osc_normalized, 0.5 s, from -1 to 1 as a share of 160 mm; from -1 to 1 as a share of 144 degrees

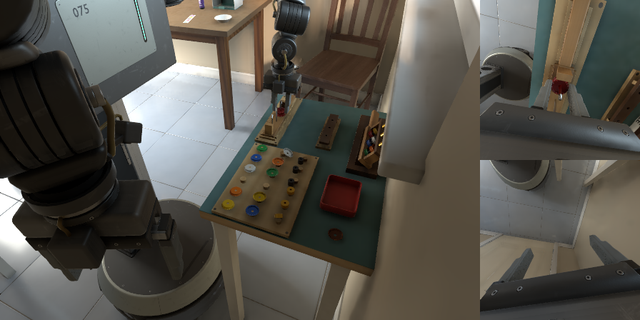R 480 -370 272, 0 0 -100, 88 47 0, 110. L 375 366 38, 0 0 -100, 100 8 0, 31. Camera 696 -455 588, -39 64 -66, 88 48 -5

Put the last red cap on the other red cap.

[0.000, 0.000, 0.000, 0.000, 0.000, 0.000, -1.00, 0.001, 0.001, -0.031, 0.000, 0.000, 0.000, 0.21]
